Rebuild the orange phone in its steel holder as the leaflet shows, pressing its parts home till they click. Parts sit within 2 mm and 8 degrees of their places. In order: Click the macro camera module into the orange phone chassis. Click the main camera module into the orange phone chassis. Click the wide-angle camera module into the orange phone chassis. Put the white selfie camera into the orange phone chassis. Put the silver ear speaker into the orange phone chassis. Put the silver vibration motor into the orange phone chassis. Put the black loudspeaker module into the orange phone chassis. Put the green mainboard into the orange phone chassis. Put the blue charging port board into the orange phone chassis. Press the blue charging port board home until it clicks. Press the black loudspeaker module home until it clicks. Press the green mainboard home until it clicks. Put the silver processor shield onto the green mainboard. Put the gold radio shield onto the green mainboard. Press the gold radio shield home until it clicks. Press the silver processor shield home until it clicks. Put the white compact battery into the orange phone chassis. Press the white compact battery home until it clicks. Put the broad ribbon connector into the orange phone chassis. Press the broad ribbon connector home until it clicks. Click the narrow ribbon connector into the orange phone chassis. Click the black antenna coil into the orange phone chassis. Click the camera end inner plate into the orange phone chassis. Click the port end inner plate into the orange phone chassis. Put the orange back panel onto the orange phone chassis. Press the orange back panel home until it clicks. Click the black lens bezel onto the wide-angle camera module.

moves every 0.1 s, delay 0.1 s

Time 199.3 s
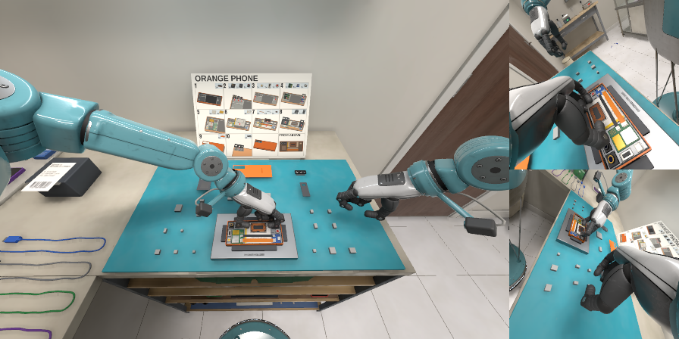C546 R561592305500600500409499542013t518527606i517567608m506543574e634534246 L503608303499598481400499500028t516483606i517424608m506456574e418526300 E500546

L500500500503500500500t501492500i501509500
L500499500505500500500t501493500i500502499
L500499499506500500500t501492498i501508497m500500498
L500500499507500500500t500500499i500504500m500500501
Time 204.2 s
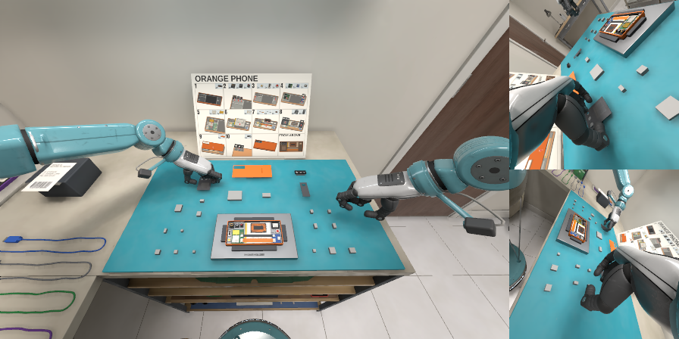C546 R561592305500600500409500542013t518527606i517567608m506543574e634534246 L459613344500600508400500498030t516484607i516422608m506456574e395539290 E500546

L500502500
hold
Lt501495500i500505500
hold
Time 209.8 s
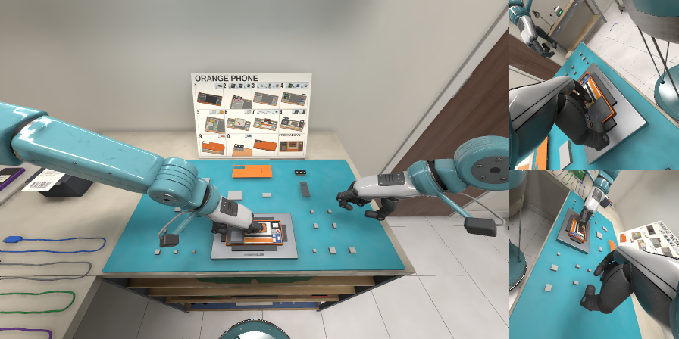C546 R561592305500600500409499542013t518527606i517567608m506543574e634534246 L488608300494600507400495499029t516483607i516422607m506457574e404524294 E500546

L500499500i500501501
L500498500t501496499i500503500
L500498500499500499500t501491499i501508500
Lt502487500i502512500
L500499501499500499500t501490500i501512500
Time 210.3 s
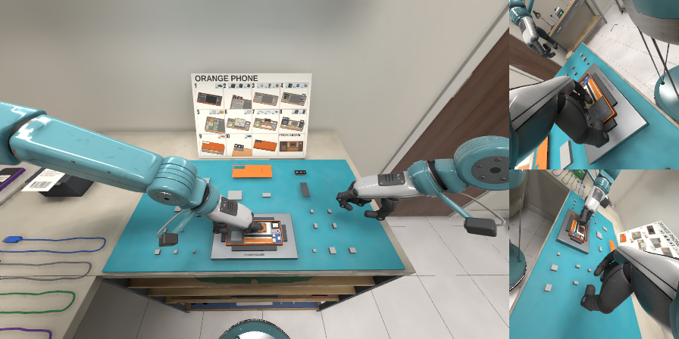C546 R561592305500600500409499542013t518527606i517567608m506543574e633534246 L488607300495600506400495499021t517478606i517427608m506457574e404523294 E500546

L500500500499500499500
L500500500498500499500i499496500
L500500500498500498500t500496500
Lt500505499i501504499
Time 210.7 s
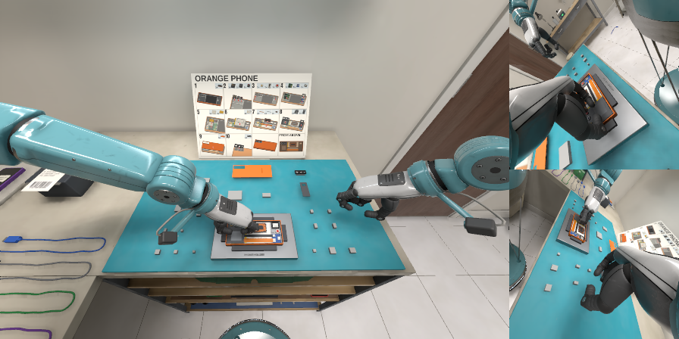C546 R561592305500600500409499542013t518527606i517567608m506543574e634534246 L489607300497600504400497499010t517470607i517434608m506457574e404524294 E500546

L500500500498500499500t500499497i502514495m500500498
L500500500498500499500t500499500i500505500m500500501
Lt500497501i500502501m500500501
L500500500499500498500t500498502
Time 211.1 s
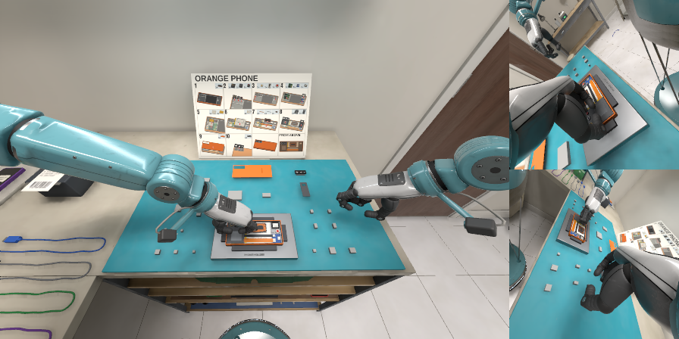C546 R561592304500600500409499542013t518527606i517567608m506543574e633534246 L489607300499600502400499499006t517469605i518440606m506457573e403524293 E500546

L500501500498500498500t500499500i500501500
L500503500t501493496i502509496m500500498
L500505500t500499500i500500501m500499500
L500506500i499498501m500500501
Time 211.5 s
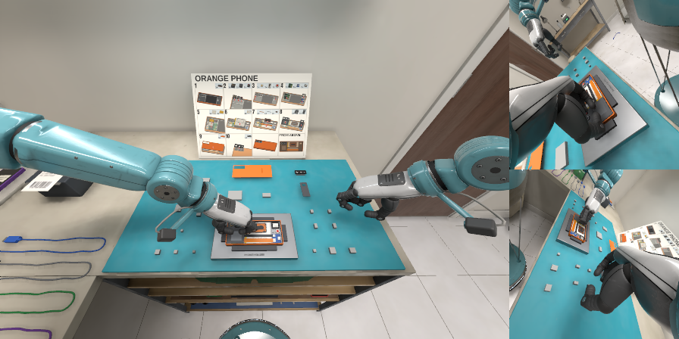C546 R561592304500600500409500542013t518527606i517567608m506543574e634534246 L489608300500600500400500499000t518465605i519443606m506457573e402525293 E500546

L500506500m500500501
L499509500t500503502i499494503
L499511500i499494503
Lt500504503i498493504
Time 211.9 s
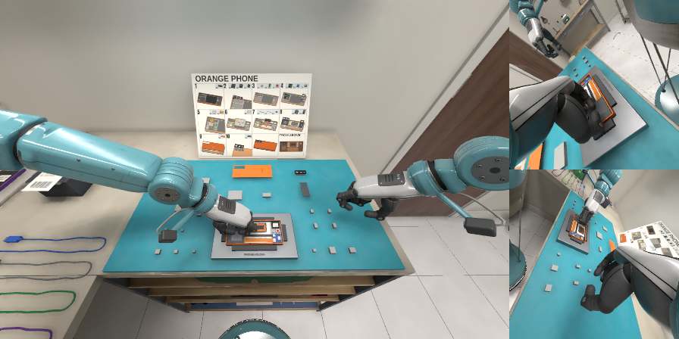C546 R561592305500600500409499542013t518527606i517567608m506543574e634534246 L489609300501600500400501499000t518464604i519443605m506456574e402526294 E500546

L499509500t500506504i498490505
L499502500t500507504i498489505e503497501
L499494500t500508505i497488506
L499488500t500507503i498490504
L500485500t500502501i499496502
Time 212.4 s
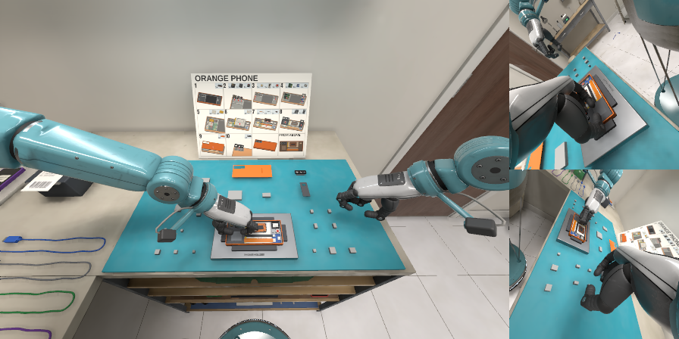C546 R561592304500600500409500542013t518527606i517567608m506543574e633534245 L489607300500600500400500499011t517471608i517433610m506457574e402524293 E500546

L500489500t500498498i501504498
Lt500497498i501506497
hold
Li500503499
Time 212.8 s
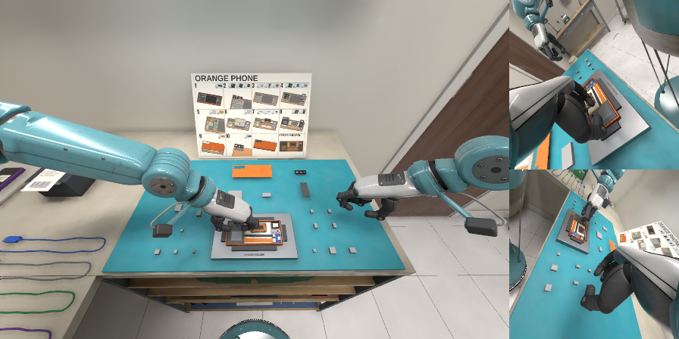C546 R561591304500600500409499542013t518527606i517567608m506543574e634534246 L489603300500600500400500499010t517470607i517434609m506457574e401523292 E500546

R499501502500499500500t500497500i500503499 L499499500t500503500i500497500
R493504511500496500500 L493493500500497500500t500504500
R486508521501492499500i500503500 L484487501500494500500
R479513532502488499500 L469487503500491500500
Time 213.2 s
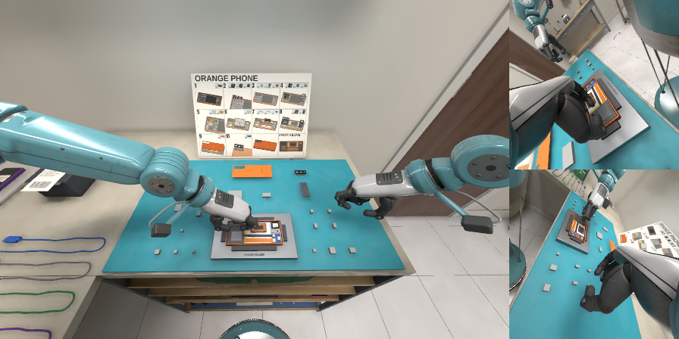C546 R560592306499600500408499540016t518525606i517569607m506543574e633533249 L488602300500600500400500498011t517471606i518434608m506457574e400522291 E500546

R475516539503486499500 L457490504500490500500
R474517542504485499500 L451491505500489500500e454511459
R474516542504485500500 L450491504499488501500
R474516541503485500500t499500500e466508543 L450491504499488501500e460520452
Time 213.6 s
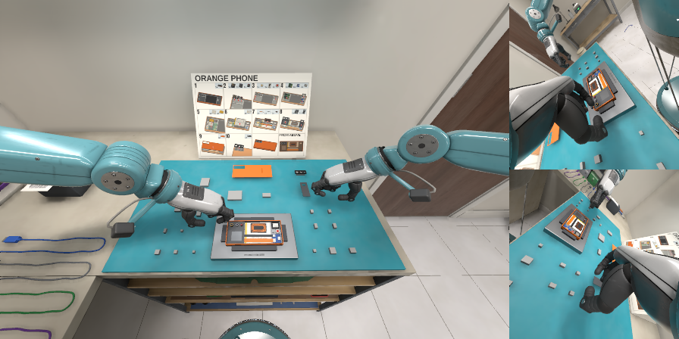C546 R551598322501600504402500522017t518524606i517570608m506543574e623531269 L471597301501600500401501483014t517473606i518433608m506457574e384523277 E500546

R476516537503487500500 L450492504500488501500
R484519524503490500500 L451493504500489501500
R494521510502494500500 L455493504500490500500
R499513503502497500500 L464493504500491500500
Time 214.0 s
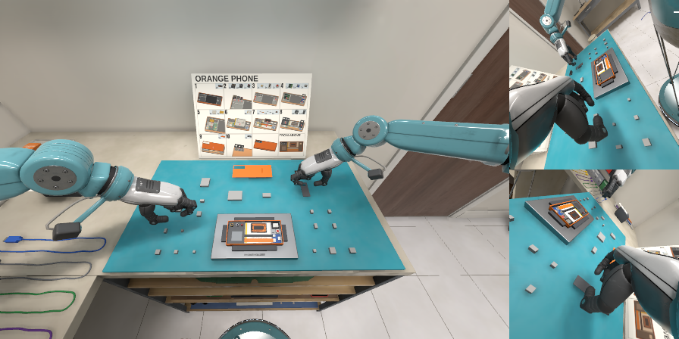C546 R541606337500600507400500502017t517524606i517570608m506543574e610536285 L450594303500600500406500466014t517473606i518433608m506457574e370531257 E500546

R500504501 L474495503500493501500
L486498502
hold
hold
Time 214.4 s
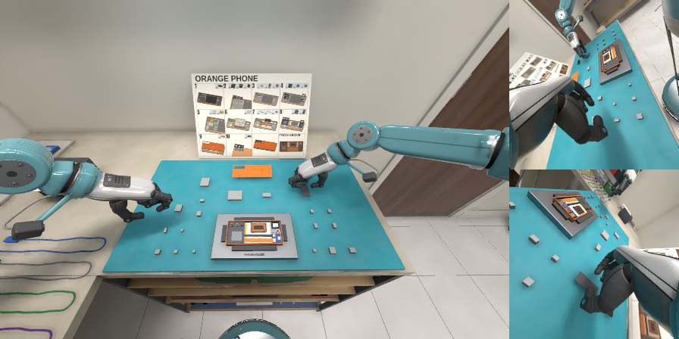C546 R541609338500600509400500500017t517524606i517570608m506543574e609538286 L439592304500600500410500457014t517473606i518433608m506457574e366535246 E500546

hold
R500505500
R500509500
R500511500 L500500500
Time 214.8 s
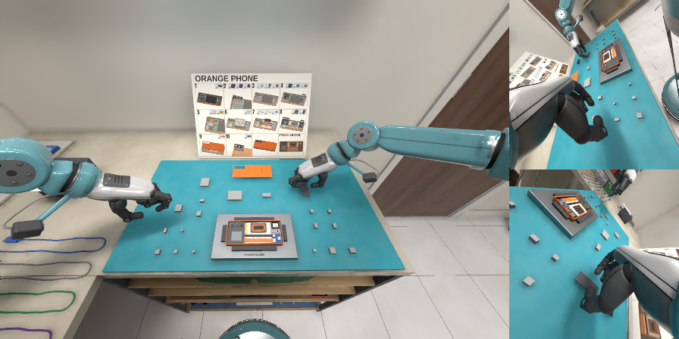C546 R541610338500600509400500500017t517524606i517570608m506543574e609539286 L439592305500600500410500457014t517473606i518433608m506457574e366535246 E500546

R500509500
R500505500
hold
hold
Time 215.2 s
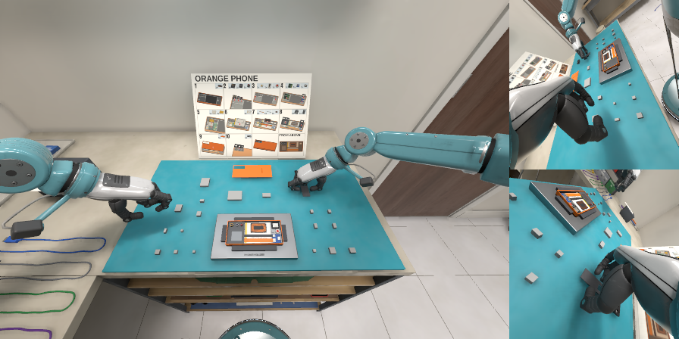C546 R541613338500600509400500500017t517524606i517570608m506543574e609541286 L439592304500600500409500457014t517473606i518433608m506457574e366535246 E500546

Rt501505500i501495500
hold
Ri500495500
Ri500495500
Rt500501500i500495500
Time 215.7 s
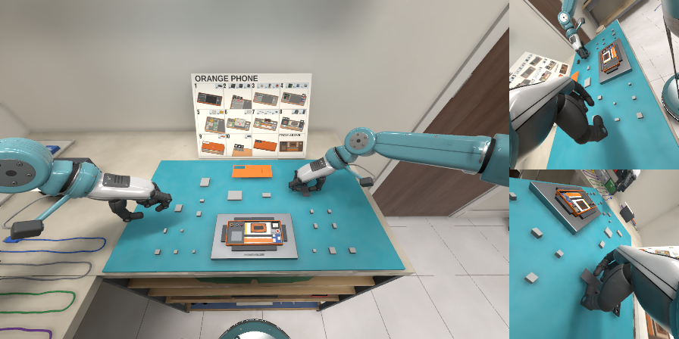C546 R541613338500600509400500500011t518529606i518565608m506543574e609541286 L439592305500600500409500457014t517473606i518433608m506457574e366535246 E500546

Rt500501500i501495500
Rt499499500i500499499
Rt500501499i500498498m500500497
Ri500499498
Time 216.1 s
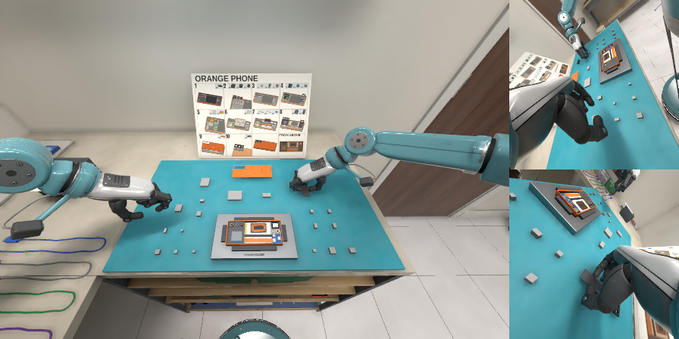C546 R541613338500600509400500500009t517528606i518562608m506543574e609541286 L439592305500600500409500457014t517473606i518433608m506457574e366535246 E500546

Rt501504499i501497499m500500497
Rm500500497
Ri500497500m500500497
Rt500502499m500500497
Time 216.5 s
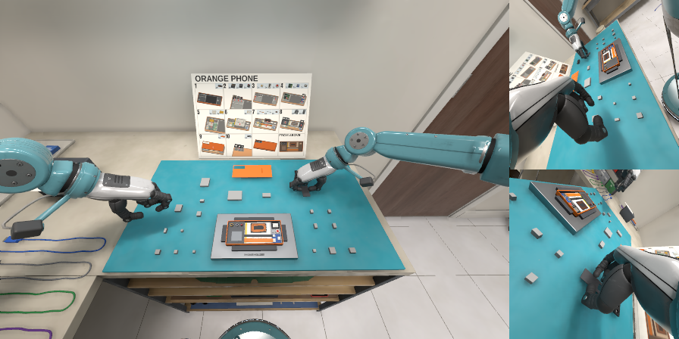C546 R541613338500600509400500500008t518530606i518562607m506543571e609541286 L439592305500600500409500457014t517473606i518433608m506457574e366535246 E500546

R500498500m500500497
R500494500
R500483500500500499500e501489500
R499470499e502479498
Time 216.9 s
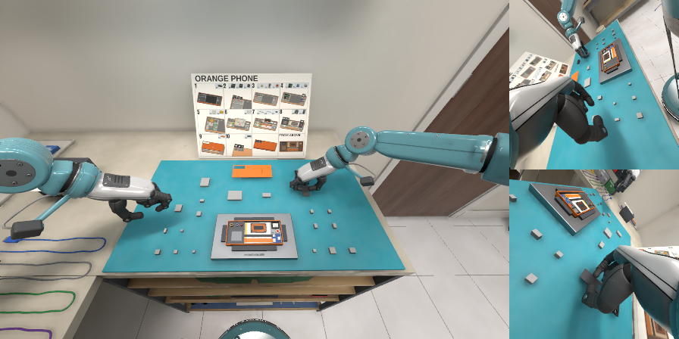C546 R541611337500600509400500500006t518531606i518561608m506543567e609539286 L439592304500600500409500457014t517473606i518433608m506457574e366535246 E500546

R492468489500500498500e502477497
R481476474500501497500e502478496
R473488462499501497500t500502500i501496499m500501500e498480499
R469495457499500497500e494480502 L500500500
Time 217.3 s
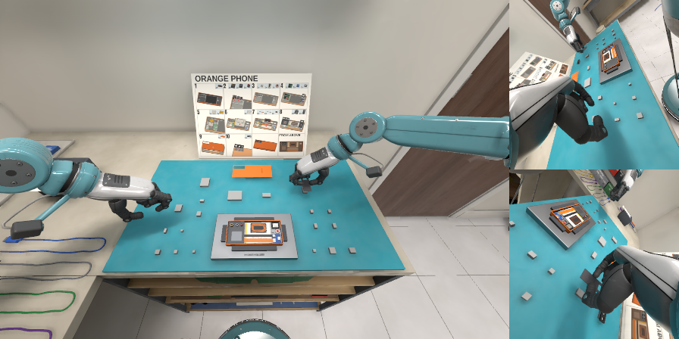C546 R537601332503600509400503500006t518531606i518561608m506543567e610531285 L439592305500600500409500457014t517473606i518433608m506457574e366535246 E500546

R468499456500500497500e489479505
R468500455500501497500e483478508
R469502457499501498500t500503498i500496498e478478511
R472507460499501498500
